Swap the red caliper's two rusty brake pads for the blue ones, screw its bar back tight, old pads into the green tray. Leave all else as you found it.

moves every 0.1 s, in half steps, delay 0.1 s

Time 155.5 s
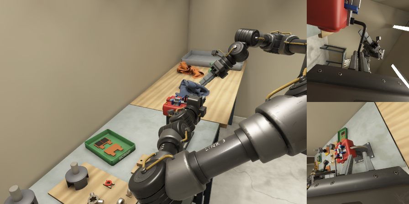C527 R555605496428570498544548575030e653566532 L550606460553500585500400500005e498601339

L485502482500518500500
L485502482498516500500
L488502486498510500500
hold
hold
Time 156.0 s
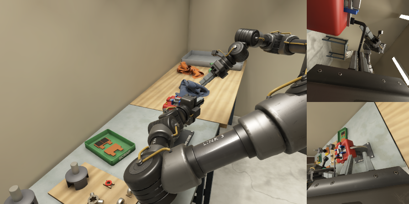C527 R555605496428570498544548575030e653566532 L548606457565500576500400500005e495597340

L498500498500492502500
L503500504500488500500
L503498506500488500500
L505498505500492500500
hold
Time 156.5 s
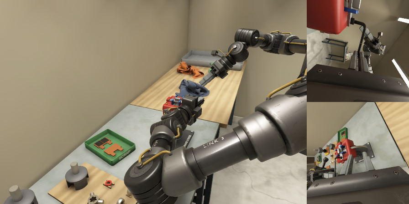C527 R554605495428570498544548575030e653566532 L548606458561501580500400501005e496598339

hold
L500500502502500500500
hold
hold
L500498502
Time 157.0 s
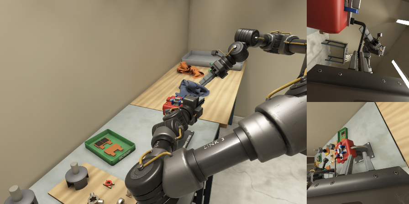C527 R554605495428570498544548575030e653566532 L548606458559500581500400500005e497599339

L502498502500498500500
L503496504500496500500
L503494504
L502492502502498502500
L502492502502498502500
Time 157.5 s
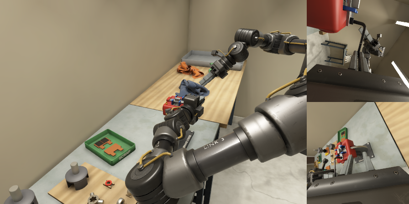C527 R554605495428570498545548575030e653566532 L549606459557500582500400501005e497599339

L500492502500498500500
hold
L500498500
hold
hold
L500482500
